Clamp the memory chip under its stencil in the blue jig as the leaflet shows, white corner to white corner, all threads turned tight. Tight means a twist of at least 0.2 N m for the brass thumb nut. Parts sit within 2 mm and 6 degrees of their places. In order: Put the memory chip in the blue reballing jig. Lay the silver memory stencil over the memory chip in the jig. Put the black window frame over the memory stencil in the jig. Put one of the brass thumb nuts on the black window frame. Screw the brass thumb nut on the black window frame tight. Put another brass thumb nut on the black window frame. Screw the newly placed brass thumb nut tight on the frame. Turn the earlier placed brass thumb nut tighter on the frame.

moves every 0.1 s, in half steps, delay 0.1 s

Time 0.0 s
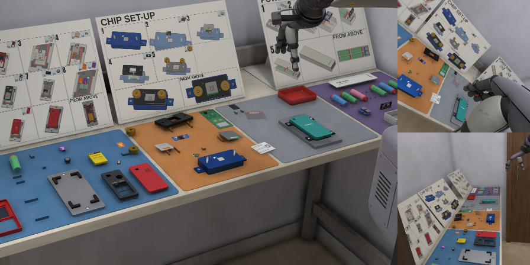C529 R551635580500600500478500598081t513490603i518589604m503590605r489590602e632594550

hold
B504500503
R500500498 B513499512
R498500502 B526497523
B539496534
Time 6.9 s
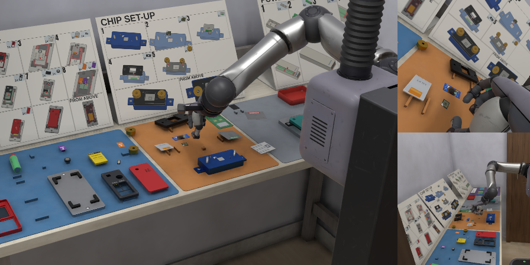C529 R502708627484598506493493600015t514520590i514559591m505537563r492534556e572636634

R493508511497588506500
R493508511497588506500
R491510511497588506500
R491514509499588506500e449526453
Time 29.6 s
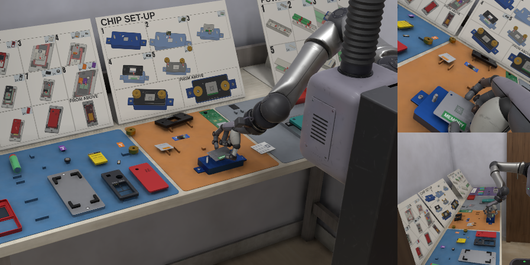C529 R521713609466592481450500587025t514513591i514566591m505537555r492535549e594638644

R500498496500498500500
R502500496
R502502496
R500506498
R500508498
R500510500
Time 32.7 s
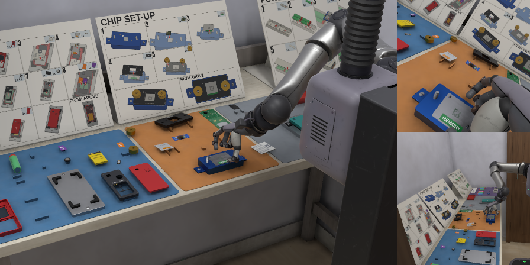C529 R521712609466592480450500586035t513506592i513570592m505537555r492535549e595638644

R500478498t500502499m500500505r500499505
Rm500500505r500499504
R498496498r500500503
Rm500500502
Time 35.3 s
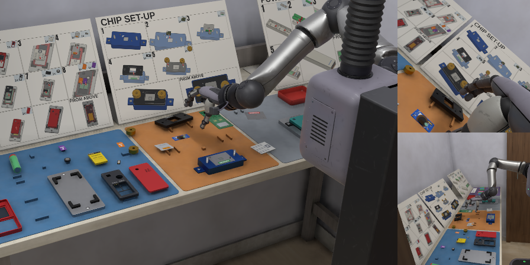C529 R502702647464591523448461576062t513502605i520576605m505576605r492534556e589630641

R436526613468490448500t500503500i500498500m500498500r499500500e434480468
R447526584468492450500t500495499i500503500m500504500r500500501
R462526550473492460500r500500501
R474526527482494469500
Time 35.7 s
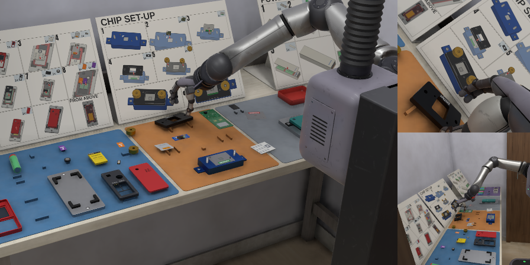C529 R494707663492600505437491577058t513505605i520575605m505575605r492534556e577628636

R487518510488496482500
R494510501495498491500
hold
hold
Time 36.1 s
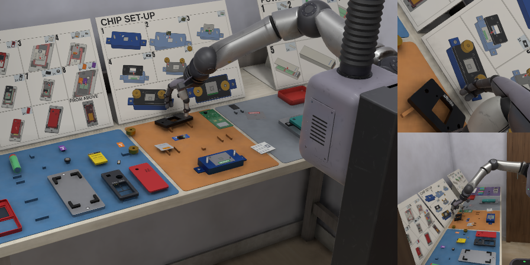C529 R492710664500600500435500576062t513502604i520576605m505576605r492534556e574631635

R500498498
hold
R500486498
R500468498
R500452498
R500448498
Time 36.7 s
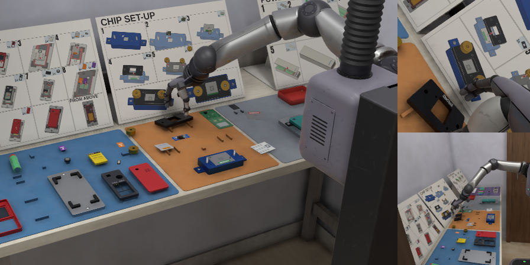C529 R492708664500600500435500576062t513502604i520576605m505576605r492534556e574629635

R500460498
R500476498
R500490496
hold
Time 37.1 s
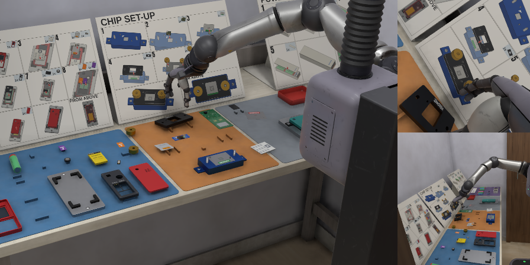C529 R492702664500600500435500576062t513502604i520576605m505576605r492534556e576627634

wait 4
R500498498
hold
R502498498
hold
hold
hold
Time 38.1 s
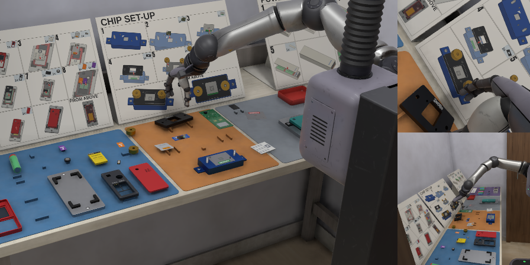C529 R492701664500600500435500576062t513502604i520576605m505576605r492534556e576626634

R492518497493498495500
R487540494485498490500
R483564494479496487500
R485570494481498488500
R491564495487498492500
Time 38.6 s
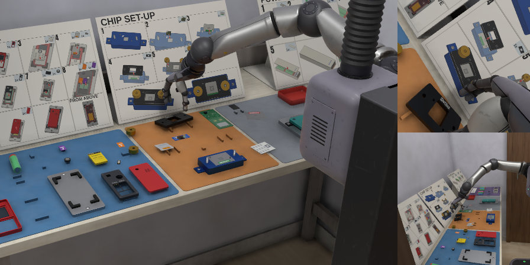C529 R491708664505600492435509575062t513502604i520576605m505576605r492534556e572635634

R497550496
R500530498
R500514498
R500504498500500500500
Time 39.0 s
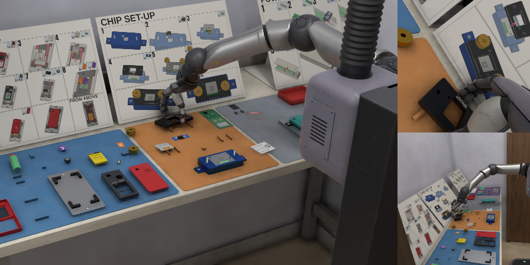C529 R490716663507599488435514574062t513502604i520576605m505576605r492534556e570640634

Rt500506501i500496500m500495501
Rt500507501i500495500
Rt500506500
Ri500495500m500495500
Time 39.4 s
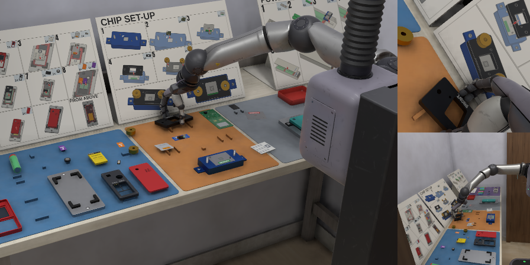C529 R490716663507599488434514574055t513507605i520572605m505575605r492534556e570641634

Rt500497500i501500500m500495500
hold
Ri500501500
Rt500499500m500495500
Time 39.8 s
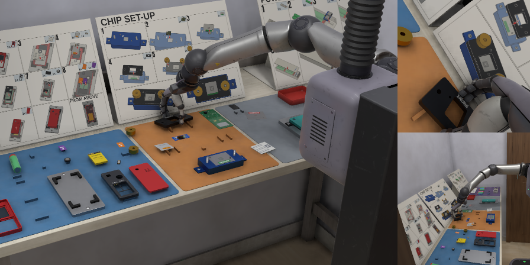C529 R490716664507599488434514574057t513504605i520572605m505574605r492534556e570641634

Rt500499500
Rt500505500i500497500m500497500r500500499
Rt500512500i500494500m500494500r500500497
Rt501518499i499491500m500491499
Rt501515499
Rt501514498i499489499m500489498r500500498
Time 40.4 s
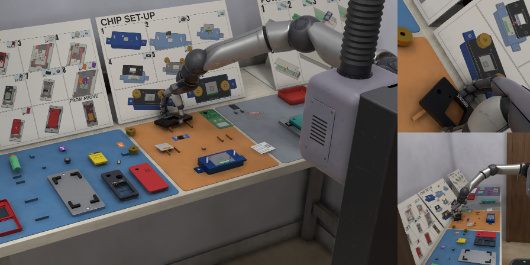C529 R490716663507599488434514574050t512510605i520571606m506572605r492534553e570641634

Rt501515498i499487499r500500498
Rr500500498
Rm499492499r500500498
Ri499489499r500500498
hold
Rt502516498r500501498
hold
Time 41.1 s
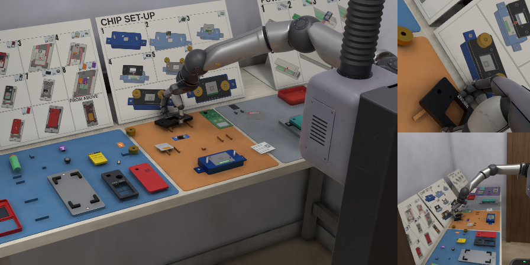C529 R490716663507599488434514574049t512509605i520570605m505571605r492534549e570641634

R502496498
R502488498
R500480498t501516498r500501499
R500474498
R500470496502506502500
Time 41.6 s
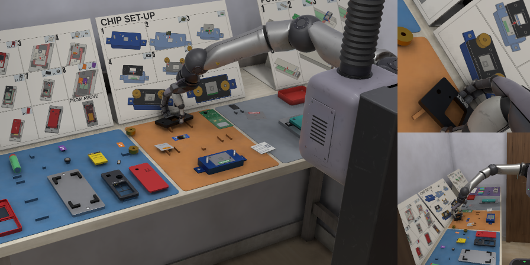C529 R490715663507599487435514574049t513508605i520570605m505570605r492535548e570639634

R503468492507518505500
R508464487515534512500
R513460477522552521500
R518460470525564529500
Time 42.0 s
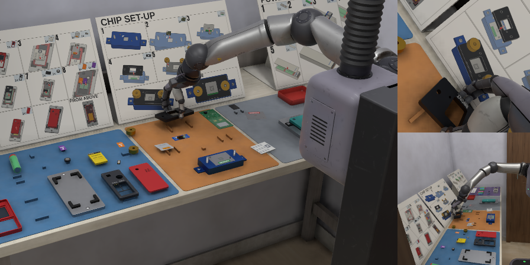C529 R490710663503600492443508582049t513508605i520570605m505570605r492536547e570631633

R523464463524572535500
R527470459519574539500
R530474455515576540500
R530476451509576541500
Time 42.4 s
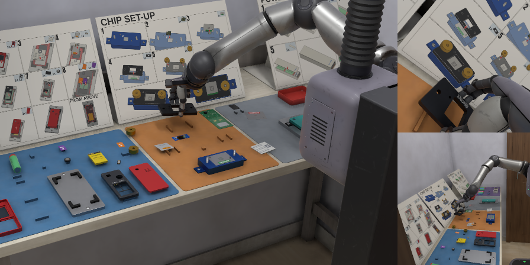C529 R493705657483598508480489597049t513508605i520570605m505570605r492536547e568621627

R531480447503576541500
R533482446495576540500t500517498m501493500
R533486444489578539500
R535488444483578538500
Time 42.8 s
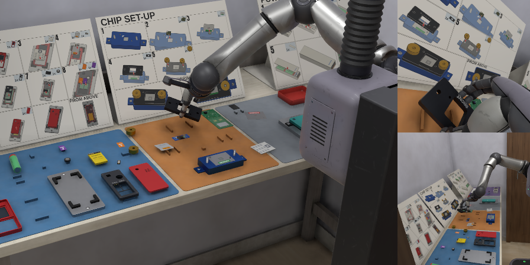C529 R498701649467592520526488596049t512508605i520570605m505570605r492536547e566619624

R535492442477578535500
R535494442470576531500
R536494440465576526500
R535496442461574521500
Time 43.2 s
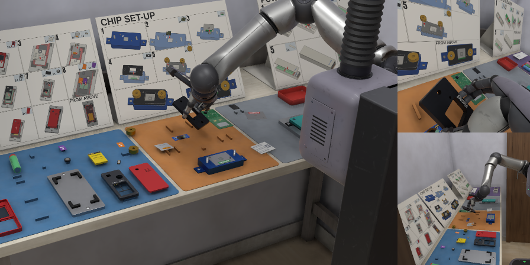C529 R504700640459588525565509576049t512508605i520570605m506570606r492536547e567619625

R533496442460574517500
R533498444458576513500
R531498443455576508500
R531502443455576504500
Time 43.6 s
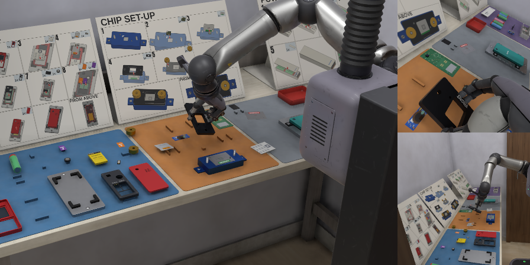C529 R509699631460589523588530538049t512508605i520570605m506570606r492536547e569621628

R529502445456574499500
R529504447456576495500
R527504449459576489500
R526508451462576485500t503517498m499493498
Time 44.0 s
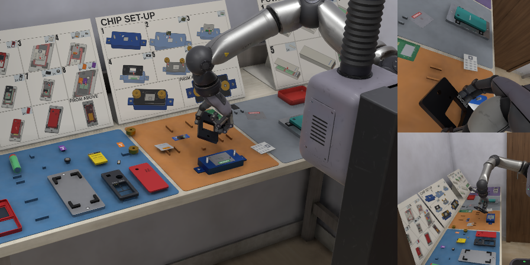C529 R514700622469594516594533489049t512508605i520570605m506570606r492536547e572625632

R524510453464576481500
R522512456468576478500
R521514460473578474500
R516518466477574475500
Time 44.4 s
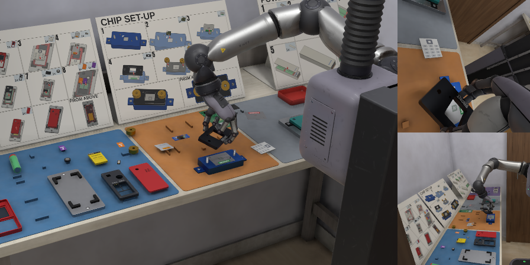C529 R519703613486599506578515440049t513508605i520570605m505570605r492536547e573631634

R513520473483566476500
R508522481488554480500
R505520489494538487500t500517498
R503516492497524494500
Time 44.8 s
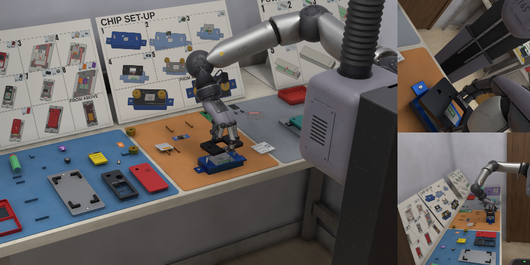C529 R521706610499600500556501417049t513508605i520570605m505570605r492536547e574635636

R500510496
hold
R500500498500502500500
hold
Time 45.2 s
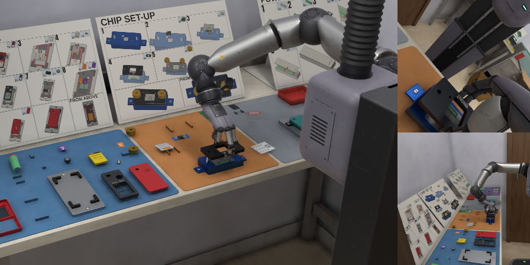C529 R522708609500600499550499413049t513508605i520570605m505570605r492536547e574636636

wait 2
R498498498
R494500497500502500500
R494504497
R496508498
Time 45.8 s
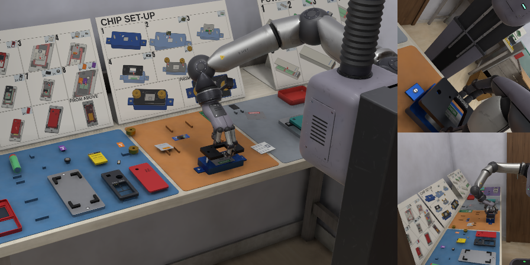C529 R521708609500600499549499413049t513508605i520570605m505570605r492536547e574637636

R500510498
R500512498
R500512498
R500512498
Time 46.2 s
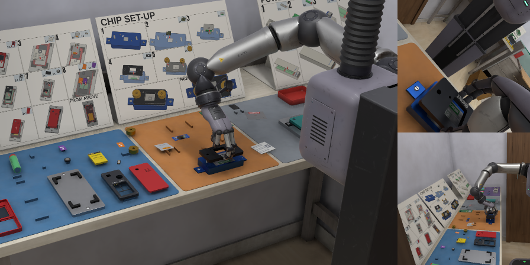C529 R521710609500600499549499413049t513508605i520570605m505570605r492536547e574638636

R500512498
R500512498
R500512498
R500510498
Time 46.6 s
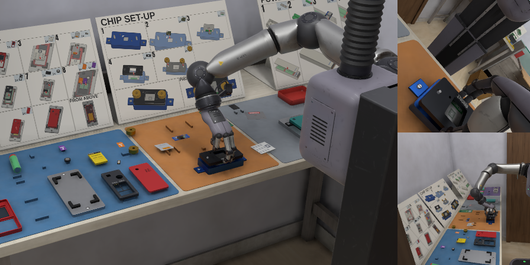C529 R521712609500600499549499413049t513508605i520570605m505570605r492536547e573639636

hold
R500502498
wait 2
Rt500510500i500494500m500496500
Rt500502500i500499500m500499500
R500500498t500499500i500501500m500501500
Rt500498500i500503500m500503500
Rt500497500i500504500m500504500
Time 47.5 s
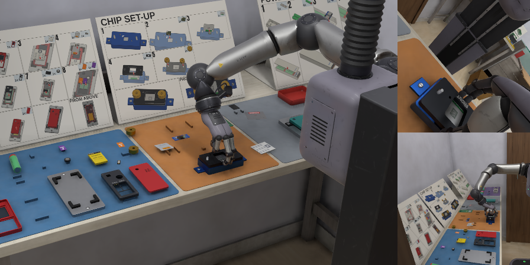C529 R521713609500600499549499413054t513506605i520572605m505572605r492536547e573640636

Rt500496500i500505500m500505500r500499501
Rr500499504
Rr500498505
R500494498r500498505
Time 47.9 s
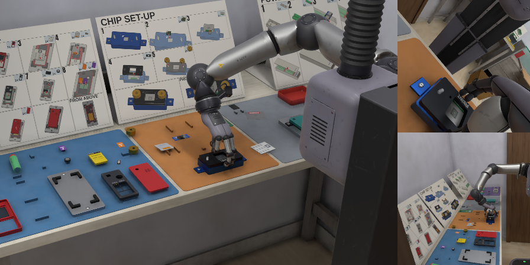C529 R521713609500600499549499413061t513503605i520576605m505576605r492534551e573640636

R500482498r500499504
R500470498r500500503
R500464498
R500468498
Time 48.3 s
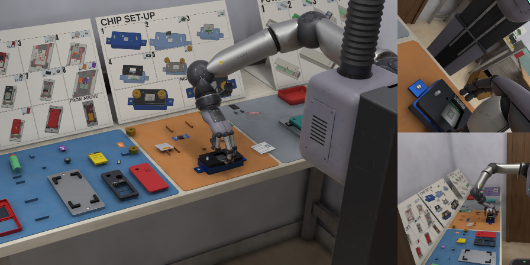C529 R521710609500600499549499413061t513502605i520576605m505576605r492534555e574638636

R500478498r500500501
hold
hold
hold
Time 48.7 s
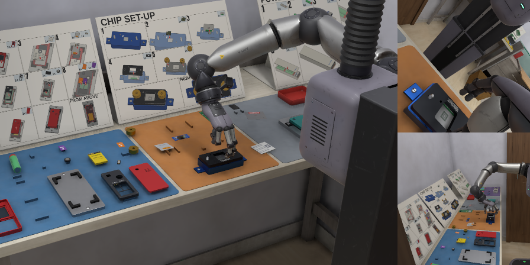C529 R521707609500600499549499413061t513502605i520576605m505576605r492534555e574636636

R498492498502488502500t500502500i500498500m500497500
R496484500505474507500t500510500i500489500m500489500
R488476500510454515500t500511500i500488500m500488500
R482474500513438522500t500511500i500490500m500490500
R474476501519428527500t500503500
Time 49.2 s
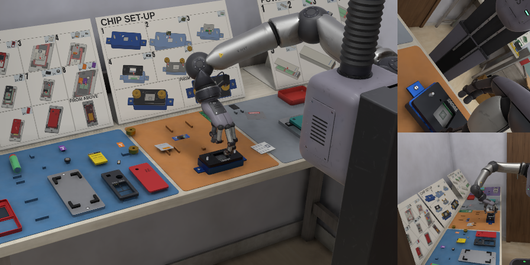C529 R520705609495600502562505422043t513511605i520566605m505566605r492534555e572633634

R469478504523424527500t500503500
R463482505527424528500i500498500m500498500
R459484505529424524500t501511498i500494499m500494499r500500498
R457488507532424522500t500503500i500498500m500499500r500501500
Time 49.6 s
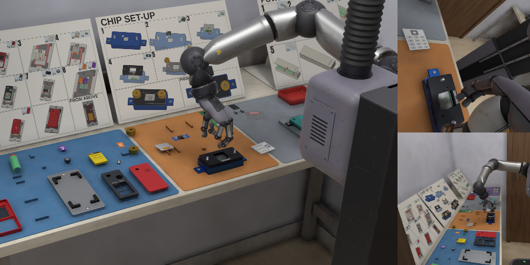C529 R514701611477597509587524457036t513515605i520563605m505563605r492534555e569628630

R455488506534424518500t500499500i500501500m500501500r500500501
R453492508534424514500r500500501
R451492508537424511500t500497500
R449494508539424507500m500501500
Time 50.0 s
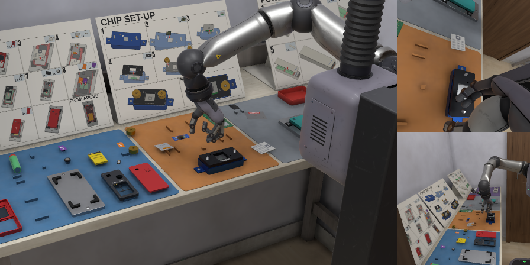C529 R505700613461591514592538509034t513516605i520563605m505563605r492534556e564624625

R446496509540424503500
R444498509540426499500
R444498511541426495500
R444500511539426491500
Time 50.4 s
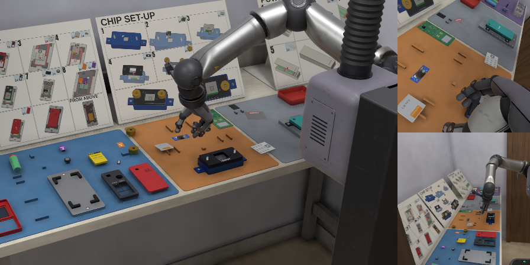C529 R497699614455588516580532550035t513515604i520563605m505563605r492534556e558622618

R444500511538426487500
R444502511536426482500e477508473
R444502511535424480500e482518486
R444506509531424476500e488532500
